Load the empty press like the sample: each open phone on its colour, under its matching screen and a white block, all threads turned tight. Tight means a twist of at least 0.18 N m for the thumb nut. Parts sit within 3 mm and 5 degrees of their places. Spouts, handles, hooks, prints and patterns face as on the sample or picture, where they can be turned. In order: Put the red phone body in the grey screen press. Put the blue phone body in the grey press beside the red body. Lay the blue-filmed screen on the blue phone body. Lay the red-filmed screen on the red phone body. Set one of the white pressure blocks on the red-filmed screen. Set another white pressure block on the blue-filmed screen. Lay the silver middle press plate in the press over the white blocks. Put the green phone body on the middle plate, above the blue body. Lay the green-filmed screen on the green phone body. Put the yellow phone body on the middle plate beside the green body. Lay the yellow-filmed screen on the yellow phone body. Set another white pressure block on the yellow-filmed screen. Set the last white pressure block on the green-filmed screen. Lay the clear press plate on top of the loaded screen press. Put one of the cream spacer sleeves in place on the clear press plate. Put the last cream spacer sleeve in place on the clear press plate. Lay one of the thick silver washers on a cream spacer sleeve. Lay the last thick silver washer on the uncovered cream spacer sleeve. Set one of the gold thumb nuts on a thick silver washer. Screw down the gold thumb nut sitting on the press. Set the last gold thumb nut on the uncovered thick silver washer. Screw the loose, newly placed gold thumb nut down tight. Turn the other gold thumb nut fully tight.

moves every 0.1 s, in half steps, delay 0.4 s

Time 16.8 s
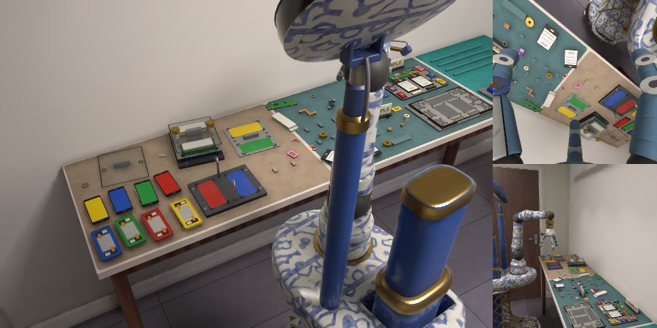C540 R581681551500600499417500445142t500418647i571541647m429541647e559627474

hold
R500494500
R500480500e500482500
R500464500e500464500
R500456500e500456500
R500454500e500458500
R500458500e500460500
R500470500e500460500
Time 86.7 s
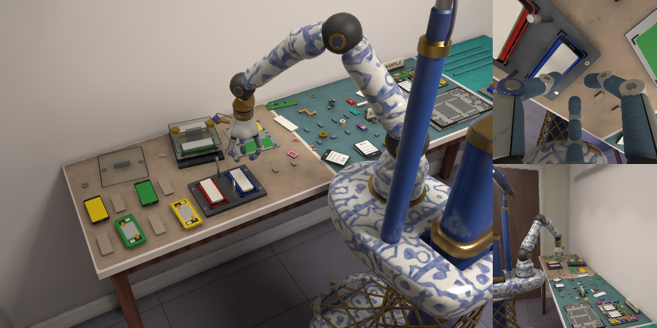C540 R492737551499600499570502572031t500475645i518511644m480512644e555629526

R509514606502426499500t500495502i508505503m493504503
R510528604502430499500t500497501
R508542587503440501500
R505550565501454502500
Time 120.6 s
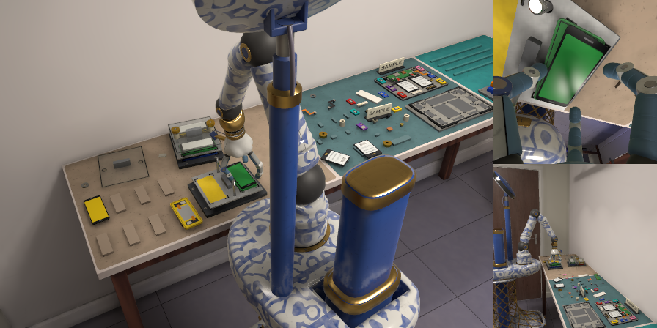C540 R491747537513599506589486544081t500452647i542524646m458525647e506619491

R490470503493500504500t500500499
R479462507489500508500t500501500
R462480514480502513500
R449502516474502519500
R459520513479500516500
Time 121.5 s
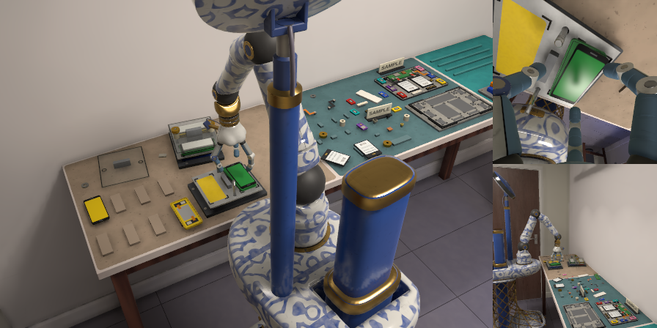C540 R481741539502599489590503544081t500451647i542524646m458525647e506621497

hold
R500506500
R500514500
R500512500
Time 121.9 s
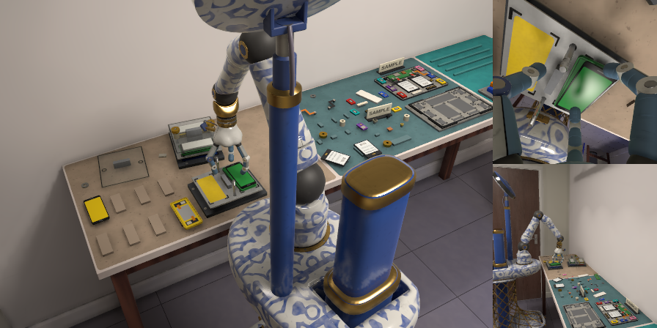C540 R480744539500599485590507544081t500451647i542524646m458525647e505622500

R500508500
R503504496
R503502494
R503500494
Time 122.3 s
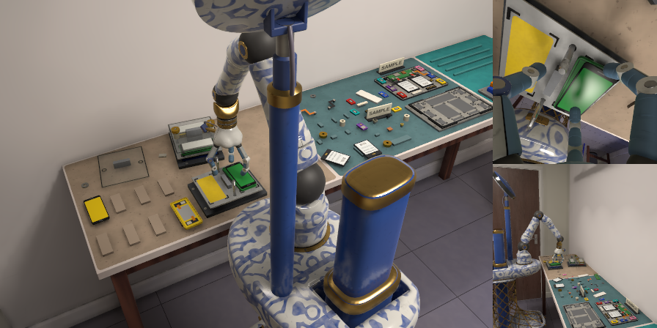C540 R480746539500599485590507544081t500451647i542524646m458525647e504623501

R503498494
hold
hold
R499500503
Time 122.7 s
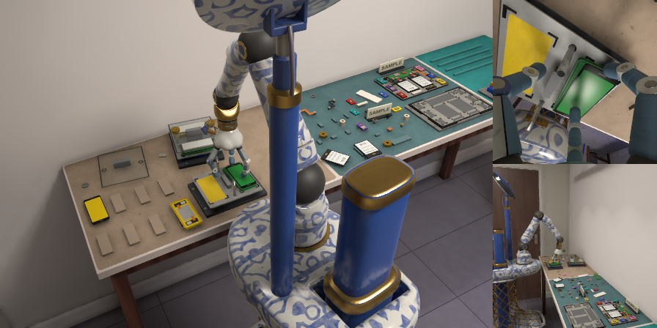C540 R480747538499599485590507544082t500451647i542524646m458525647e505623501

R497498506
R497498506
hold
hold
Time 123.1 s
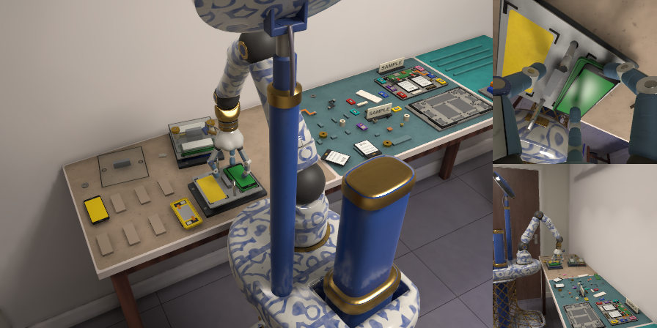C540 R481747538499599485590507544082t500451647i542524646m458525647e505623501

hold
R500492500
R501482497501500502500
R507468487506500503500
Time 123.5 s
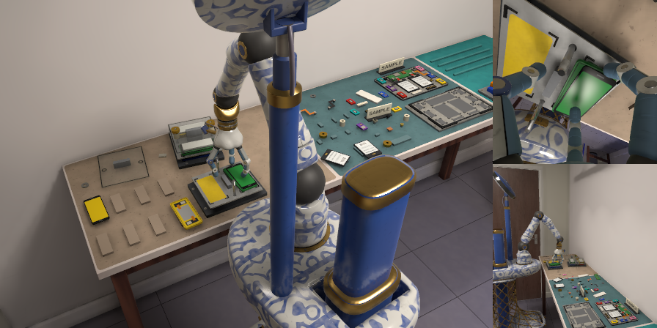C540 R480747539499599485590507544082t500451647i542524646m458525647e505623501

R514462472514502506500
R526478450524502512500
R531502438528500514500
R523518454521500509500
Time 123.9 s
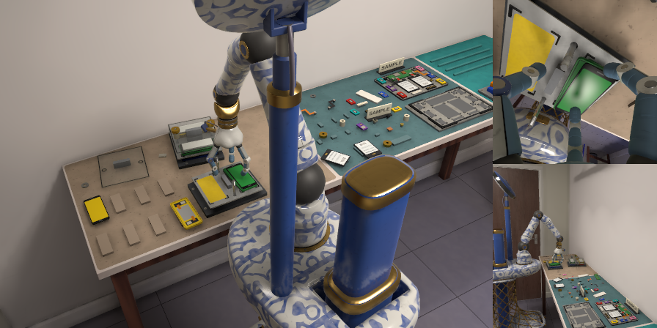C540 R481743538498599487589507544082t500451647i542524646m458525647e507621497

R512526476512502505500
R502518492
hold
hold
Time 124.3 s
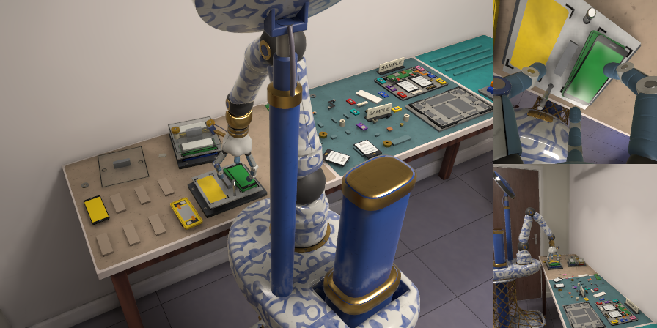C540 R486742527489599506589507544082t500451647i542524646m458525647e517615482

R500508500499498498500
R500516500
R500512500
R500508500
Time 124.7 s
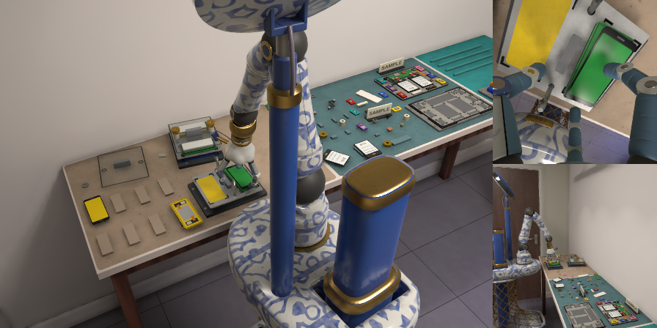C540 R486744526488599508590507544082t500451647i542524646m458525647e517615483

R499504503
R498500508498500501500
R498500508
R498500508
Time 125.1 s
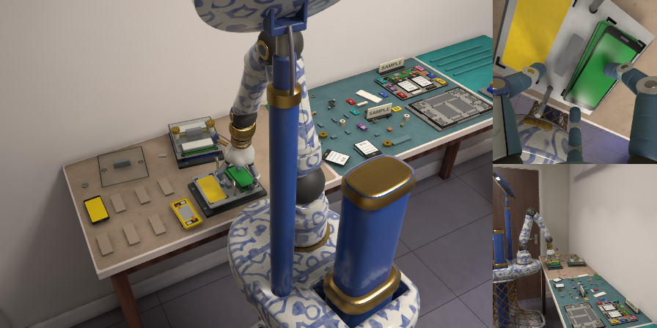C540 R486747526489599507589507545082t500451647i542524646m458525647e515616485

hold
hold
R503498496
R502498492
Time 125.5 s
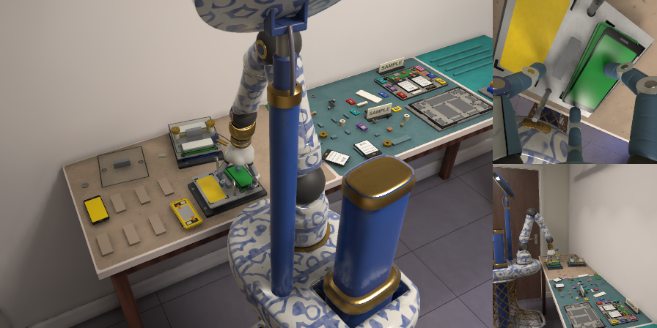C540 R486747528489599506589507545082t500451647i542524646m458525647e514616487

hold
hold
hold
R502492499
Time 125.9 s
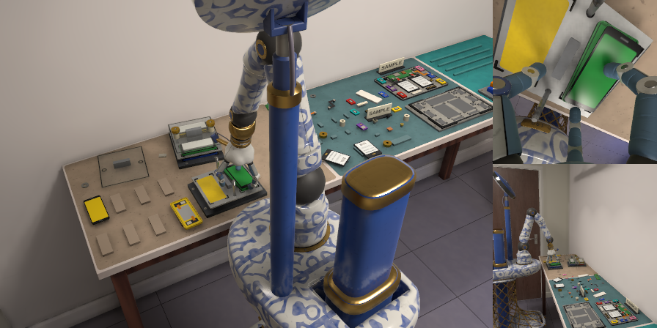C540 R486747527489599506589507545082t500451647i542524646m458525647e515616486

R499484503501500497500
R495480521502500490500
R490482541501500481500
R486492562502502470500
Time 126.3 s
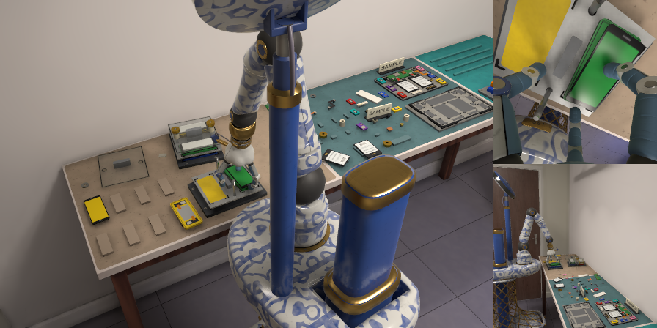C540 R486746527489599506589507545082t500451647i542524646m458525647e515616485

R482502573504502464500
R486508559503502471500e441528543
R492510536501500481500e461520530
R497514515502500490500e475514518
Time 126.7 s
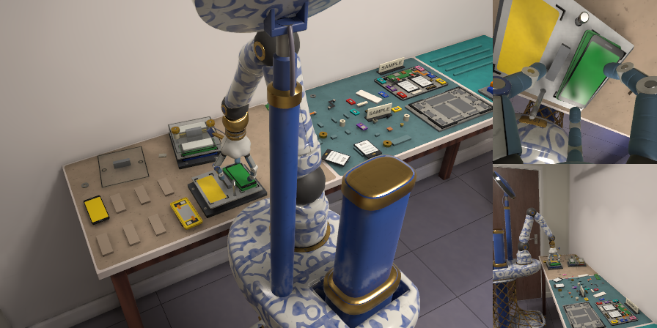C540 R485743535503600507589494544082t500451647i542524646m458525647e510617488

R497518504
R502514499
R504508500
R505504502
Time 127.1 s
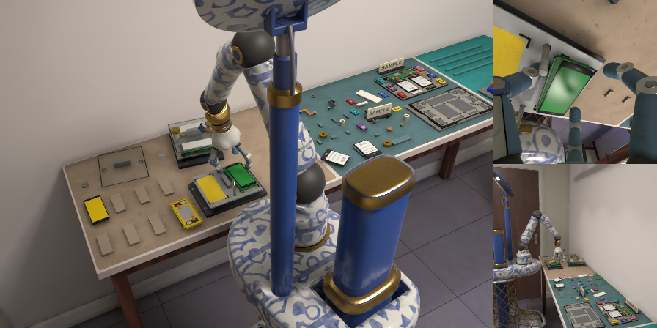C540 R483745545519598508588479544082t500451647i542524646m458525647e500622495

R508502502
R511500503
R509500504
R508500502
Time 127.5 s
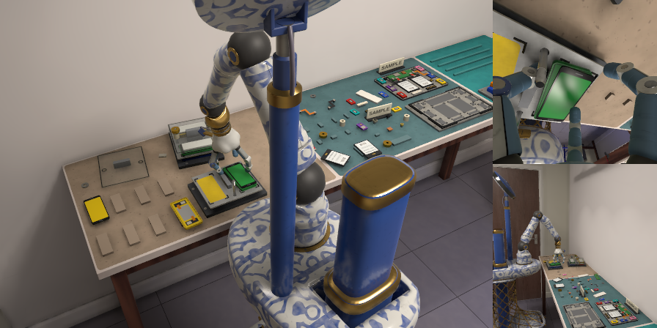C540 R484747545519598509588479543082t500451647i542524646m458525647e499623496

R508500502
hold
Rt500504500
R500498500
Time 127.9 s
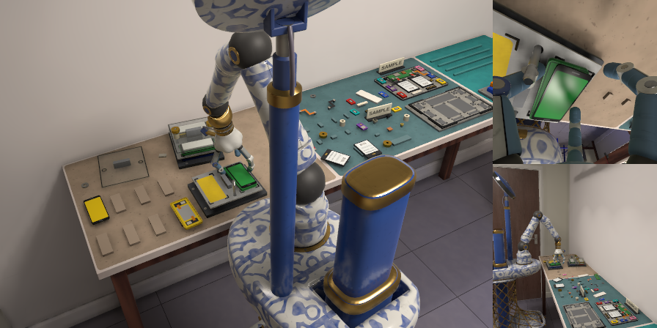C540 R485748545519598509588479543083t500449647i542524646m458525647e499623496

R497494499t500505500
R499486498t500506499
R501482497501500502500
R511482492498500508500
R523486483491500516500
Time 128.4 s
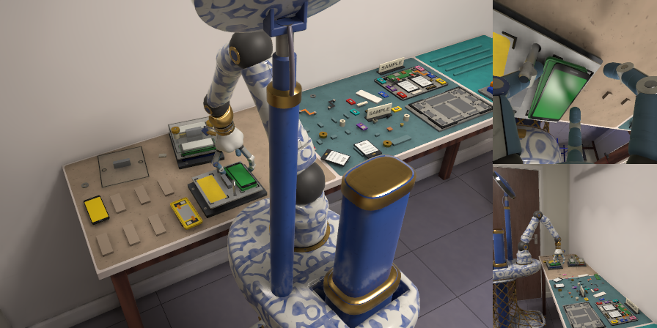C540 R486747546519598509588479543083t500449647i542524646m458525647e500623496

R532496476486500525500t500498501
R540506472484500529500
R532510479487500523500
R520510487492500515500t500499500
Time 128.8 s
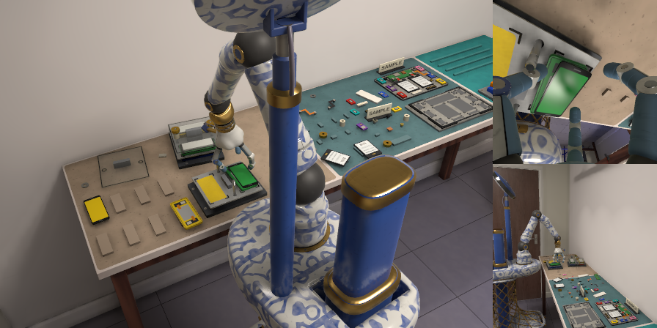C540 R487744544514599507588484544080t500454646i542524646m458525647e506620494

hold
R502500499499500503500
hold
hold
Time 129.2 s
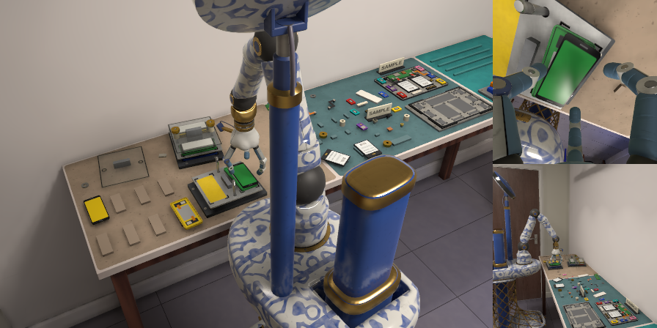C540 R493745538496600497590505544082t500452647i542524646m458525647e515618494

R501506502496492505500
R503510501491486509500
R501510502493490508500
R496508497
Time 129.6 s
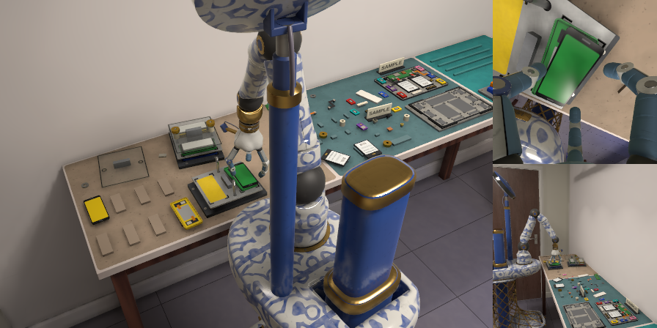C540 R494745538494600497589507544082t500451647i542524646m458525647e515618494

R491506496
R489502497
R487500498
R486500496
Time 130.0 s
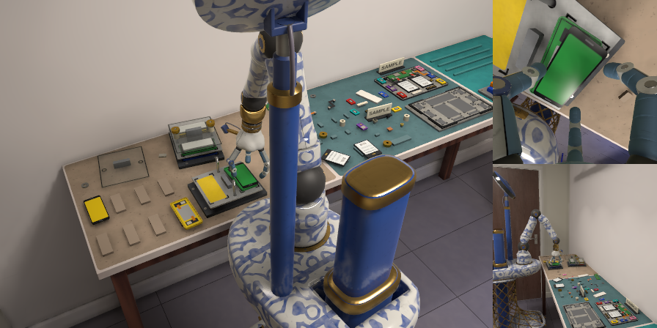C540 R494747538489599492586514550082t500451647i542524646m458525647e516619498

R489500497
R492500498
R495500498
hold
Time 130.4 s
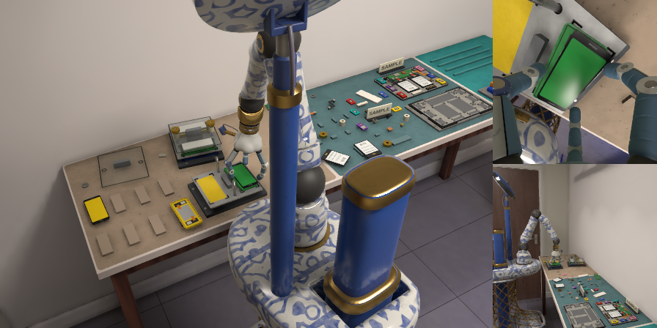C540 R491748537489599492586514550082t500451647i542524646m458525647e515620498

R504498503
R507496505
hold
hold
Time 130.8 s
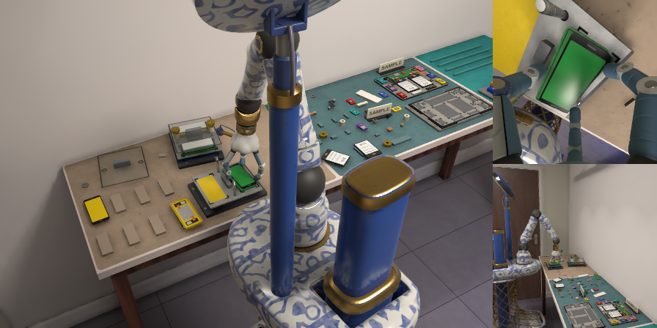C540 R489748537489599492586513550082t500451647i542524646m458525647e514620498

hold
R502494499
R500488500501500497500
R492482506506502490500
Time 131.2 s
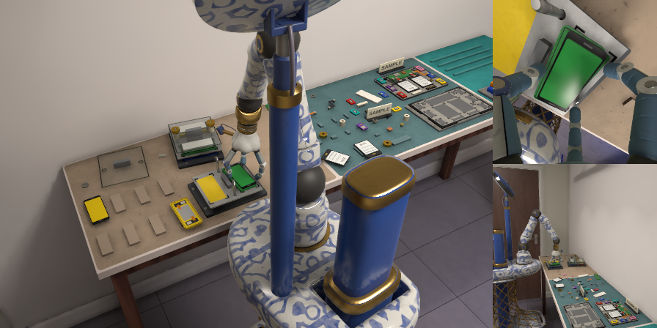C540 R490747537489599492586514550082t500451647i542524646m458525647e515619498

R481480515510504481500
R468486521516506471500
R460498526521508464500
R465504523518506470500
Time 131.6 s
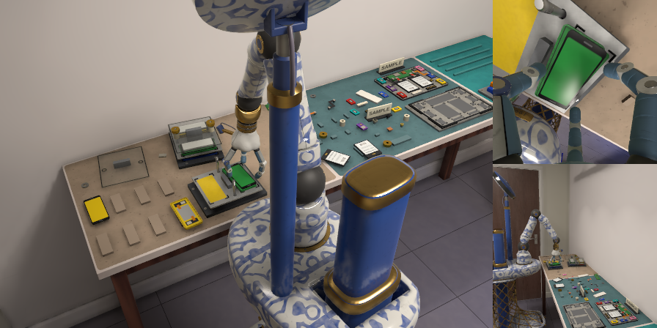C540 R490745538492600494586510550082t500451647i542524646m458525647e514619496

R478508514512504480500
R492514506506502490500
R498516501
R502514499
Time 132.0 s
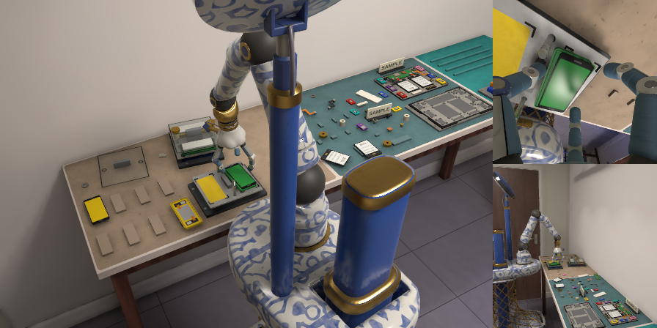C540 R483744543515599506588484545082t500451647i542524646m458525647e503621494

R503510501
R505504502
R508500502
R508500502
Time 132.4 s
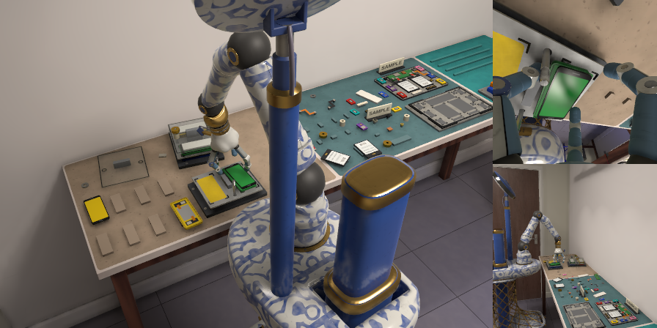C540 R483747544520598508587479544082t500451647i542524646m458525647e498623496

R505500502
R503500501
hold
hold
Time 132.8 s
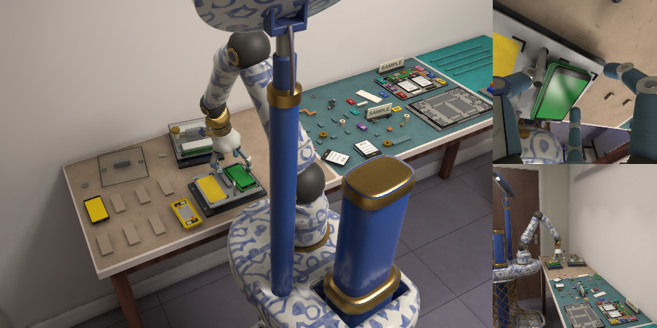C540 R484748545519598509587479544082t500451647i542524646m458525647e499623496

R503500501
R505500502
R506500503
R506500506
R506500506
R506500506
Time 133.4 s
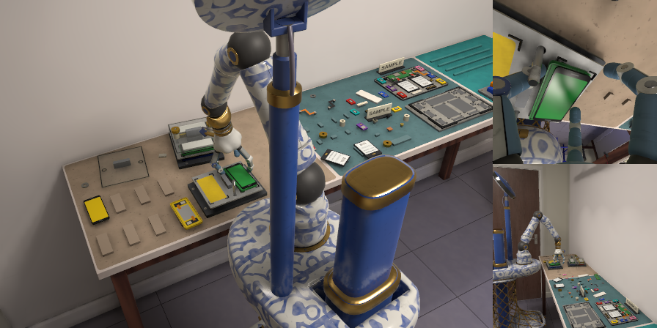C540 R485748545519598508587479544082t500451647i542524646m458525647e499623496

hold
R501498502
R497496499
R494494497
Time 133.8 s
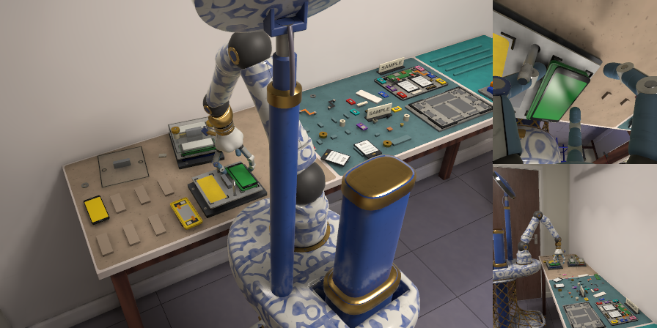C540 R486748546519598508587479544082t500451647i542524646m458525647e499623497

R495488496
R501482497
R510482493498500508500
R520486482492500518500
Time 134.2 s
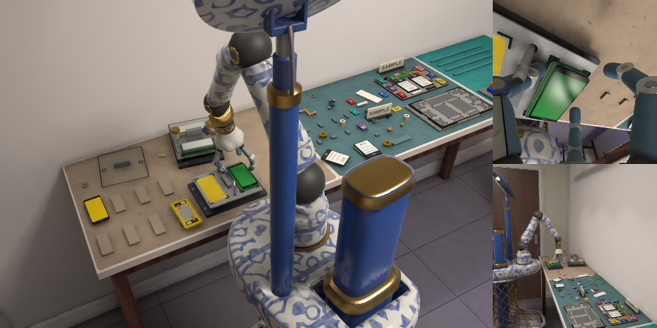C540 R486747546519598508587479544082t500451647i542524646m458525647e499623496

R532496471486500525500
R538506466484500529500
R530510475488500524500
R518510486492502515500
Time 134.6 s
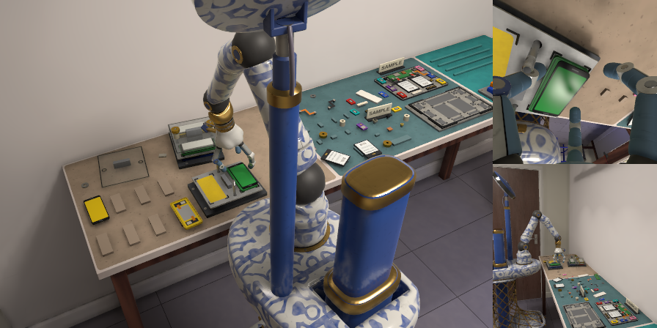C540 R487744545515599507588483544082t500451647i542524646m458525647e505620494

R507506492
hold
hold
hold
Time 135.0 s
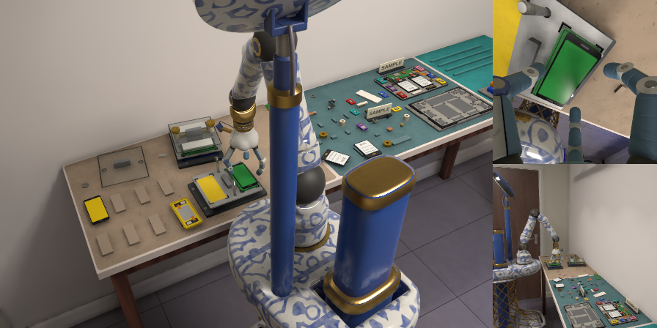C540 R493745538496600498589504545082t500451647i542524646m458525647e514618494

R500504500497500506500
R499510498495500512500
R498510501
R497508499
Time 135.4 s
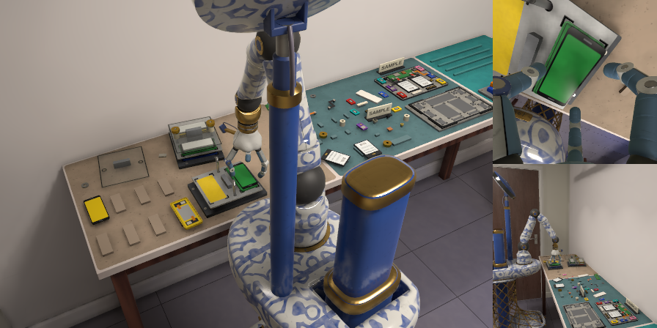C540 R493746538495600496590506544082t500451647i542524646m458525647e514618494

R494506497
R491502496
R489500497
R490498498
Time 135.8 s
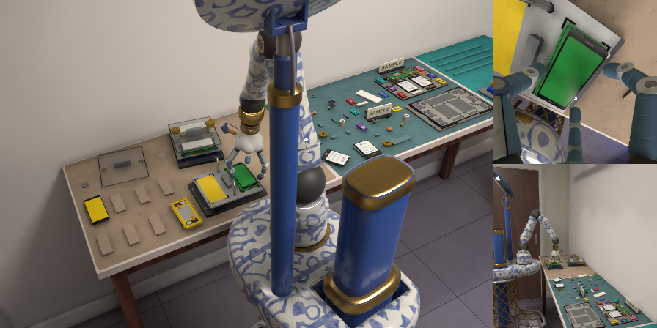C540 R493748538490599494589512544082t500451647i542524646m458525647e515619497

R495498498
hold
R504498503
R509498504
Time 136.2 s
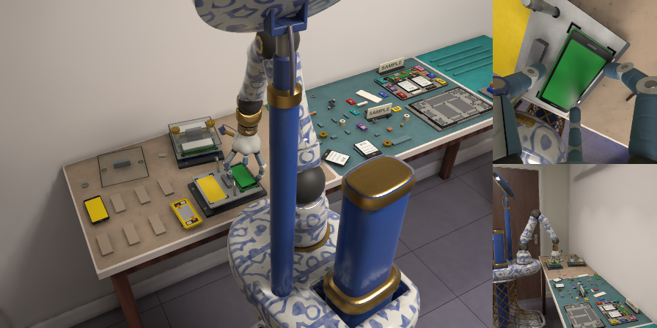C540 R490748537490599494589512544082t500451647i542524646m458525647e514619497

hold
hold
hold
R496500497499500503500
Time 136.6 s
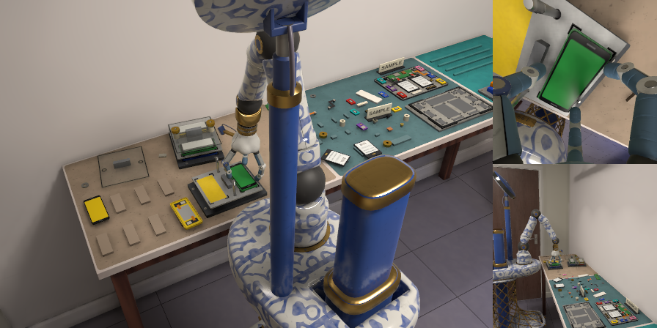C540 R491748537490599494589512544082t500451647i542525647m458525647e514619497

R494502497
R494502497498500501500
R495500498
hold
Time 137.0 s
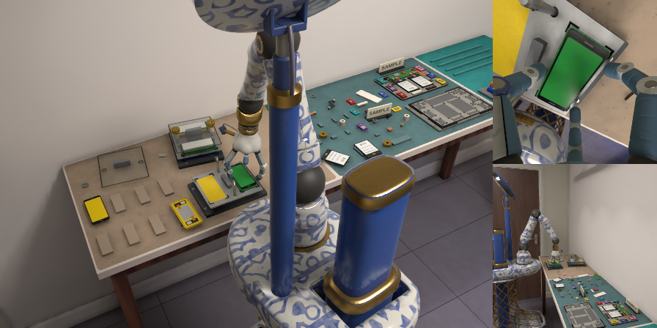C540 R491748537489599494589513544082t500451647i542525647m458525647e515619497

Rm500499500
R504498503
R508498502
R506498503
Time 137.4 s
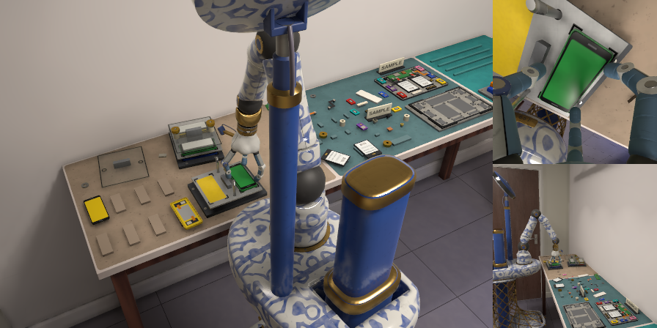C540 R490748537489599493589513544082t500451647i542525647m458525647e514619497

hold
hold
hold
R500492500t500494500i505503500m495503500
R499480498t500489500i510505500m490506500
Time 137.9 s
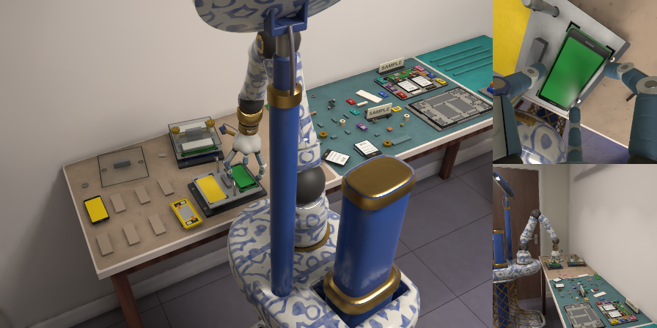C540 R491747537488599493589513544082t500451647i542525647m457524647e515619497

R489460492t500484500i514508500m486508500
R474440482t500482500i516509500m484509500
R448436462499498503500t500483500i516509500m484509500
R423446446499496503500t500483500i516509500m484509500
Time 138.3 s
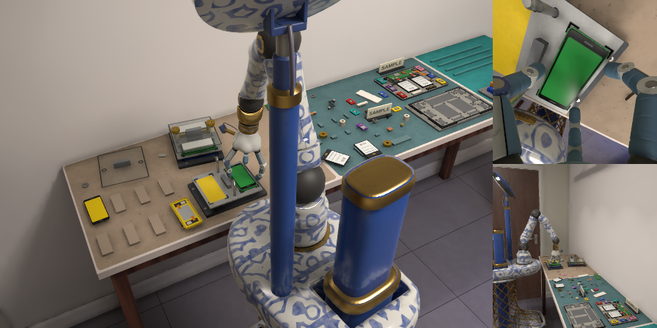C540 R491745537488599493589513543091t500446647i546527647m454527647e515618496

R407466436t500489500
R399482429497498504500t500493500
R398496428497496504500t500498500m499501500
R400510427497496504500
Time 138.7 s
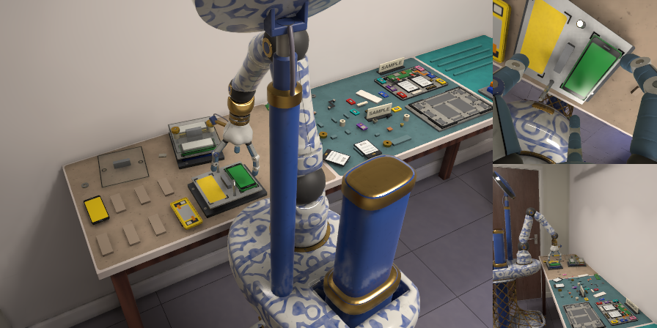C540 R480733529488599494588514545136t500424647i566538647m434538647e518615483

R401526428
R405540433497498504500
R420558443
R440570455499498503500
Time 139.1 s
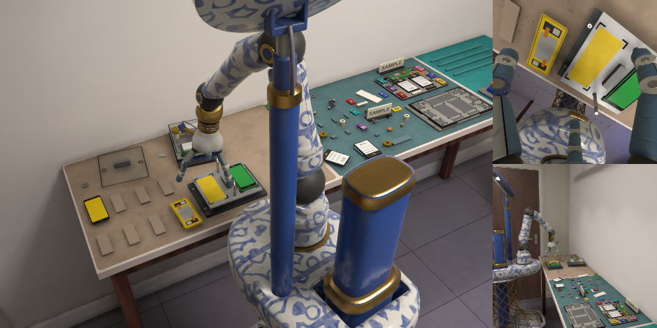C540 R458731514487599493587515547142t500418647i571541647m429541647e513615481

R464562476
R486542491
R499522498499500503500
hold
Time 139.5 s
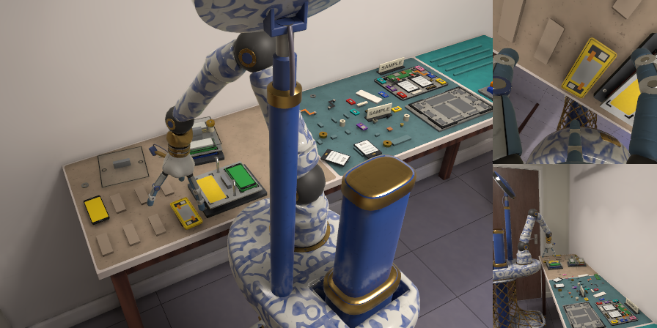C540 R441743501487599492586516548142t500418647i571541647m429541647e499620486

hold
hold
R498508501
R498518501
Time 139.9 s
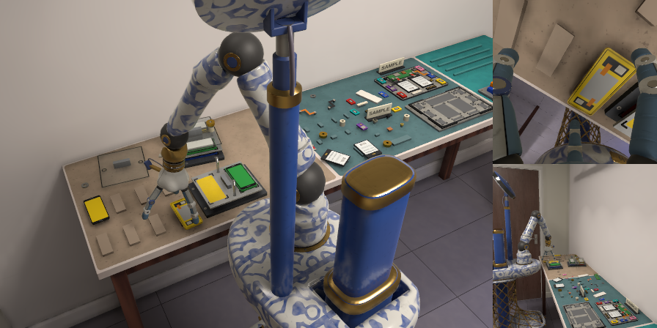C540 R439749500486599492586517548142t500418647i571541647m429541647e494622489

R501526502
R501526502
R500522500
R500516500
